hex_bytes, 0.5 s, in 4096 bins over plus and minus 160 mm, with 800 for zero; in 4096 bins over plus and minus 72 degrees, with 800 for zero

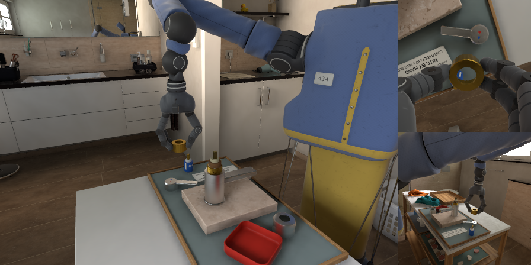R -69 333 781, 2 100 1, -100 2 6, 38, tips 0 -30 176, 15 31 177, -15 30 177. Camera 1231, 0 35 94, 100 1 0

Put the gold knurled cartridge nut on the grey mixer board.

757899CBF8017FE8CED95800800800800800800800800800
